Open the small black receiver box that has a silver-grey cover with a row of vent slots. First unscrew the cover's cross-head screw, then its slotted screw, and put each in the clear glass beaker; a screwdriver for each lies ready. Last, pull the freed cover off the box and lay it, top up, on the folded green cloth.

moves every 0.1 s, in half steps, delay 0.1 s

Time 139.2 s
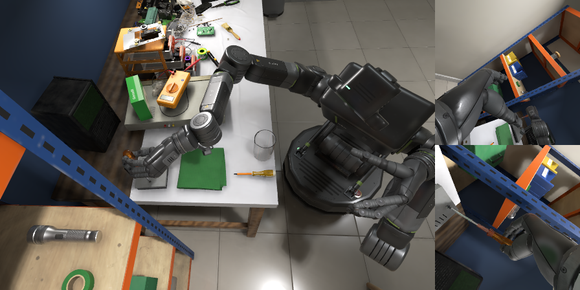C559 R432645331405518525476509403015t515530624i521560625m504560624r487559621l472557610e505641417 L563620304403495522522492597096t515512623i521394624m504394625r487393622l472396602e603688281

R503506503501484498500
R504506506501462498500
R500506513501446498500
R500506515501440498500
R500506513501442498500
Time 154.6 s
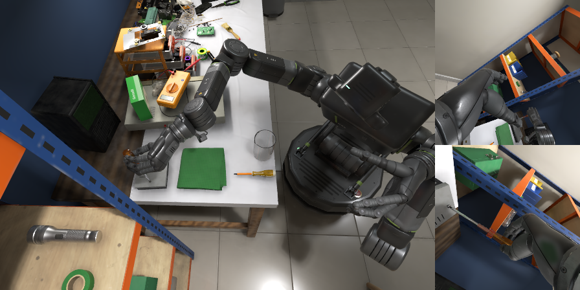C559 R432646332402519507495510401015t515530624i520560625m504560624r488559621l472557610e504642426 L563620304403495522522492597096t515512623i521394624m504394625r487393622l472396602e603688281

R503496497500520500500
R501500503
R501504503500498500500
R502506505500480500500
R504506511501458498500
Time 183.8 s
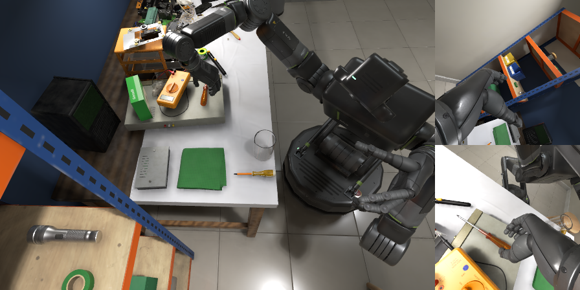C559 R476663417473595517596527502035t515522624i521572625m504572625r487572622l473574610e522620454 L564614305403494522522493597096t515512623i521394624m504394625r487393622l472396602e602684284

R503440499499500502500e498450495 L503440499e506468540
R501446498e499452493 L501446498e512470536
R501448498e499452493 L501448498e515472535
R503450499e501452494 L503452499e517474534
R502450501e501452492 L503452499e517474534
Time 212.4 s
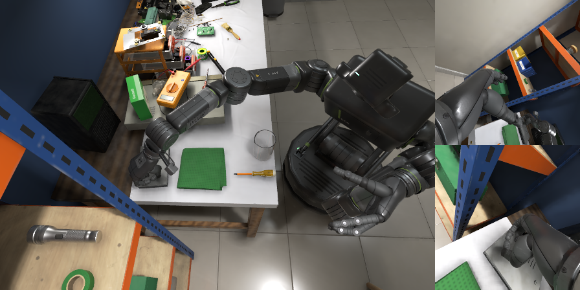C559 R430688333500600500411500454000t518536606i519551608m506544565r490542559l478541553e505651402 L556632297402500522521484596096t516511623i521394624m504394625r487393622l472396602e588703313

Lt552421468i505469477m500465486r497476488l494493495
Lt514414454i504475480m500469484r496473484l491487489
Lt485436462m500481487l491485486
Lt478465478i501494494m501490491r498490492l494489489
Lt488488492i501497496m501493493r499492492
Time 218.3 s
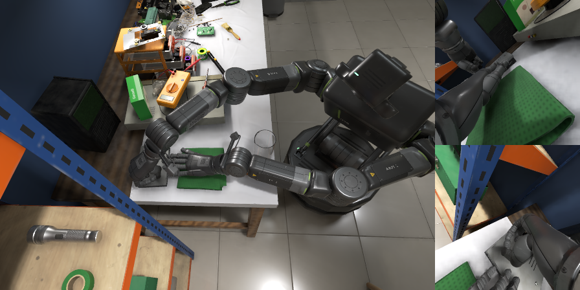C559 R430689333500600501411500454000t518537606i520549606m506544565r490542559l478541553e505651402 L463700349463593507591538482030t556396575i527356597m505346602r482355597l460379588e578669318

R506476501497500501500t500503499 Lr500501501
R506482501
Rt500504498i501496498 Lr500501502
Lm500502502
Rt500504498i500498498r500500499 Lm500501501
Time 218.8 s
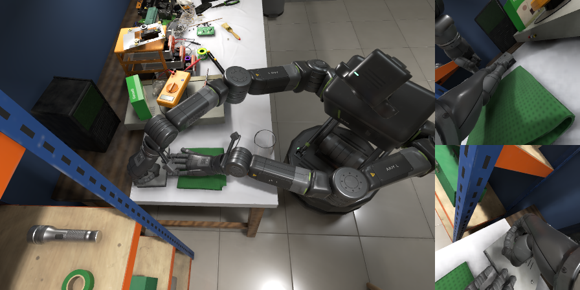C559 R430685333500600499411500454000t518538606i520548607m506544565r490542559l478541553e505650402 L463700348462592507591538482030t556396575i527356597m504346601r482355597l460379588e578668317

Rt500505498i500498498m500501499r500500498l500500499
Rm500501498
Rr500501498l500501499
Rl500501499
Rt501503499i500498499m500500499
R505494502t501502499i500499499m500499501r500499501l501499501 Lm501501501
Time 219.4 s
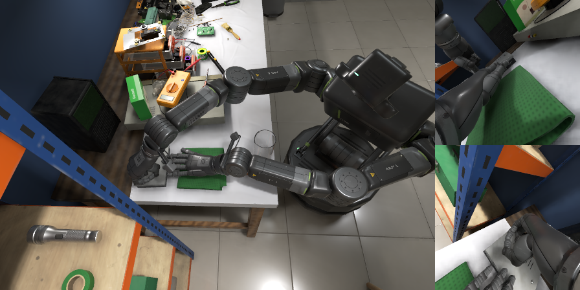C559 R430685333500600500411500454000t517539606i519550607m506545563r490543556l478542551e505650402 L463700348463593507591538482030t556396575i527356597m504346602r482355598l460379588e578668318

R505488502t501501499m500499503r500499502l501499502
R504482502i500499499r500499503l501499502
R504482500m500500503l500499502 Ll501500500
R506488501m500500502r500499502
hold
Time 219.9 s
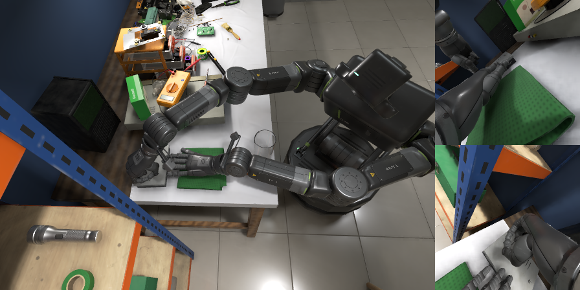C559 R430683333500600500411500454000t517539606i519550607m507544567r490542559l478540554e506649401 L463700348463592507591538482030t556396575i527356597m505347602r482355598l461380588e578668318

R505496504 Ll499500500
Rl501500501 Ll499497496
hold
L506494501m500501501
L509484500
Rm500500501 L517472497
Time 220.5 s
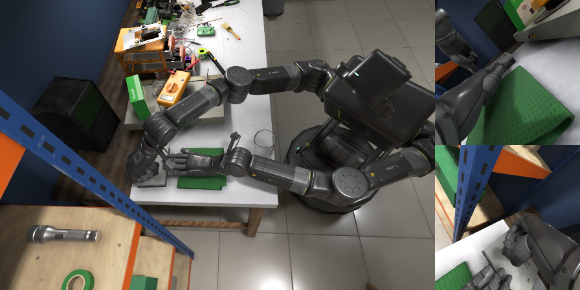C559 R430683333500600500411500454000t517539606i519550607m507544567r490541560l479540555e506649401 L463700349463592507591538483030t556396575i527356597m505347602r482355598l461379588e578668317

L533458491m500499500
L554448483
L577440471e546464418
R510494502 L591438464m500499499e558462410
R524486506500496500500e496488523 L599440461m500498498e566464413
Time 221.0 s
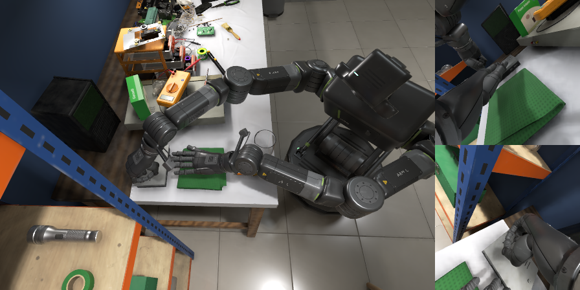C559 R430683333500600500411500454000t517539606i519550607m507544568r490541560l479540555e506649401 L472690345462592507591538483030t556396575i527356597m505346602r482355598l461379588e584662306

R543476513500492500500 L600444460e569470421
R565462521500486500500 L600446458500496500500e573474428
R580456523500484500500 L600452453500494500500e577480432
R583456525500482500500 L601462447501490498500e579484437
R586456524500480500500 L600468440501488498500e584486441
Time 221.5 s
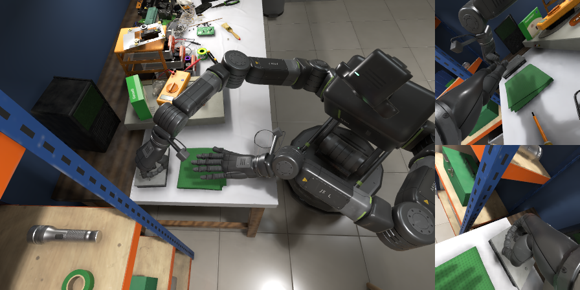C559 R441677336500600500415499448000t517539606i519550607m507544568r490541560l479540555e504643415 L496677335461592506591539485030t556396575i527356597m505346601r482355598l461379588e602654285

R586460524501480498500 L599476437500484500500e588492446
R588464525501480498500 L600480434500482500500e593496450
R588472525501478498500 L602482430500482500500e597496456
R590480525500474500500 L602484430500482500500e601496462
R590488524500472500500 L600484431500480500500
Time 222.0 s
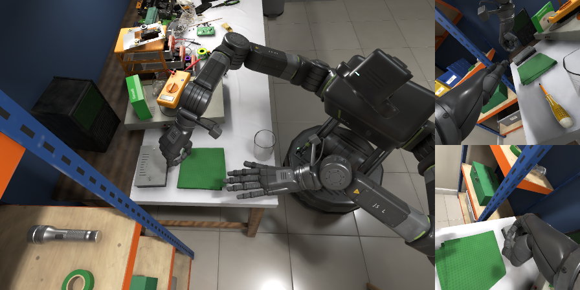C559 R462668342499600500425499434000t517539606i519550607m507544568r490541560l479540555e505638432 L520671319460592501592540497030t556396575i527356597m505346601r482355598l461379588e625651272

R592492524501472498500 L600484431500480500500
R593494527501472498500 L600482429500480500500
R593494527501472498500 L601484427500480500500
R593494527501472498500e497522531 L602482430500480500500e609508492
R594494525501472498500 L601484432500480500500e611508502
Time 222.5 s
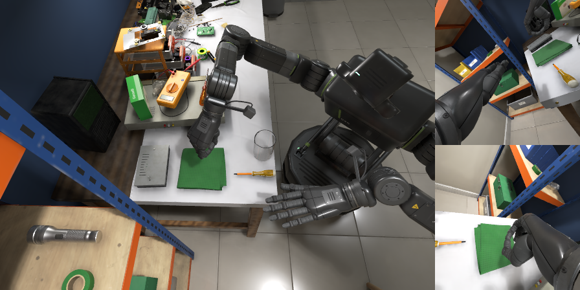C559 R484667348499600500443499418000t517539606i519550607m507544568r490541560l479540555e506640444 L544668301459591494590541512030t556396575i527356597m505346601r482355598l461379588e651653266

R593496527501470498500 L600484431500480500500e610512508
R591496526500472500500 L600484431500480500500
R583500525500476500500e497520512 L600484431500480500500
R576502521501478498500 L593484435500482500500
R570508521501482498500 L574488448500486500500
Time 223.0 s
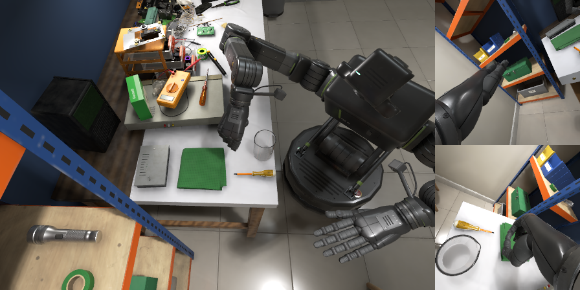C559 R506666354499600499463499407000t517539606i519550607m507544568r490541560l479540555e506644451 L568664283460591487587542528030t556396575i527356597m505346601r482355598l461379588e678657268

R568512520501484498500 L551490466500490500500
R563516520500486500500 L525494485
R556516517500488500500
R544514514
R531508510501496498500
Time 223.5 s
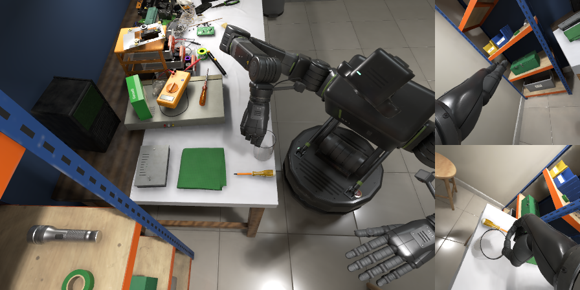C559 R522669359499600500476499403000t517539606i519550607m507544568r490541560l479540555e506647454 L580663275461591484584542534030t556396575i527356597m505346601r482355598l461379588e689660272

R515502507
hold
hold
hold
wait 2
R497498501 L499498502
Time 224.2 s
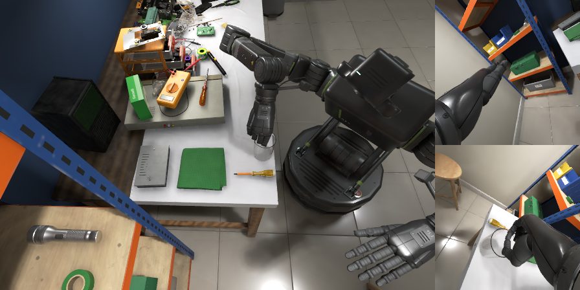C559 R526671360500600500477500403000t517539606i519550607m507544568r490541560l479540555e506647455 L579663275461591484584542534030t556396575i527356597m505346601r482355598l461379588e689660272

hold
L499498502
hold
R502498501
hold
R486496498500502500500i500500499m500500501r500500501
R462492492500506500500t500501500i500502500m500500502r500500502l500500502
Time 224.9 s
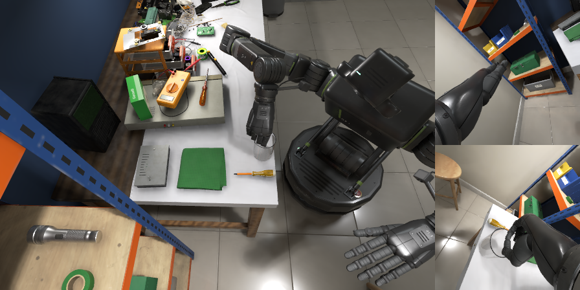C559 R525671360500600500477500403000t517539606i519550607m507544568r490541560l479540555e506647455 L579663275461591484584542534030t556396575i527356597m505346601r482355598l461379588e689660272

R432488485500512500500t500495501i499509501m500501504r499500503l500499504e497500492
R411486479500516500500t500496501i499507501r499501503l500499504e496498485
R398490478499520502500t500495500i499507500m500500502r500500502e494502484
R394498476499522502500t500493501i499507500m500500502r500500502e494500480
R394508476500522500500
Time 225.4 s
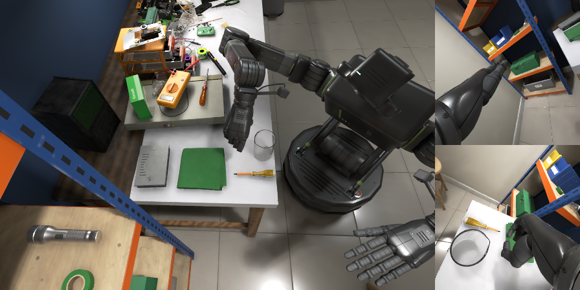C559 R506669355500600500466500406003t517534606i518560607m507544572r490541564l478539559e505647452 L579663275461591484584542534030t556396575i527356597m505346601r482355598l461379588e689660272

R393512475500522500500t500497500m499500501r500499501
R393516475499522502500m499499501
R395518474499522502500m500499501
R395518474499522502500e492502459
R395518474499522502500e492500455
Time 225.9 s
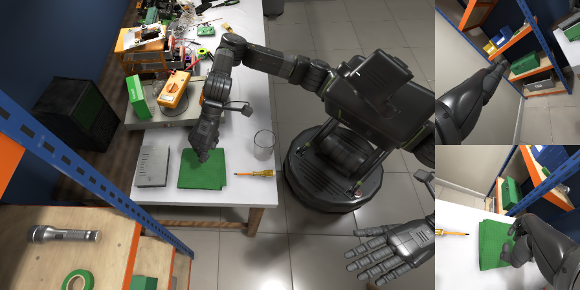C559 R479673349501600500449501414009t517530606i518564608m506544574r490540566l479539559e503649445 L579663275461591484584542534030t556396575i527356597m505346601r482355598l461379588e689660272

R394516476499524502500e495500449
R393518475499524502500
R399516476499522502500
R407516477499520502500
R417516480499516502500
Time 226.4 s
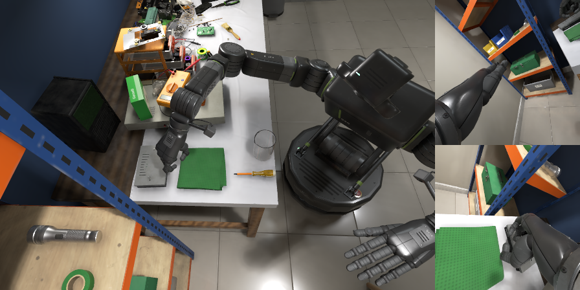C559 R453678343501600501434501425009t517530606i518564608m506543574r490540566l479539559e501649432 L579663275461591484584542534030t556396575i527356597m505346601r482355598l461379588e689660272

R429516481499512502500
R437516484498510504500
R441518484
R447518487499504502500
R452518489500504500500
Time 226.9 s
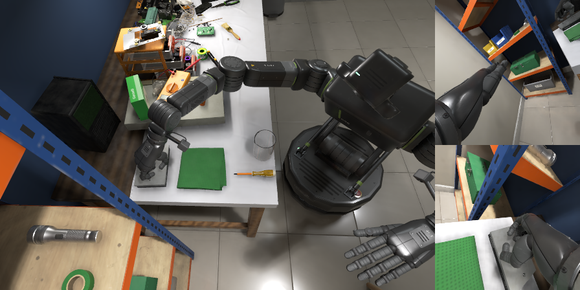C559 R436683339500600500427500431009t517530606i518564608m506543574r490540566l479539559e501651417 L579663275461591484584542534030t556396575i527356597m505346601r482355598l461379588e689660272

R462514492
R472510494499502502500
R486504498
hold
hold
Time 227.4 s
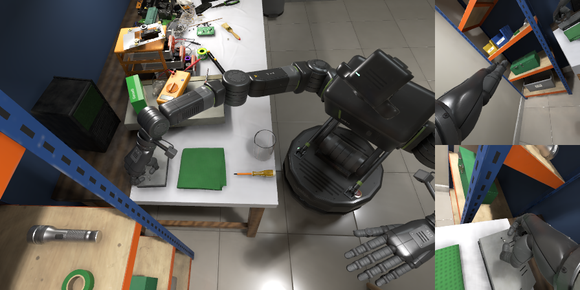C559 R428686337500600500426500433009t517530606i518564608m506543574r490540566l479539559e505653402 L579663275461591484584542534030t556396575i527356597m505346601r482355598l461379588e689660272

hold
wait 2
R505498504
R506498505
hold
hold
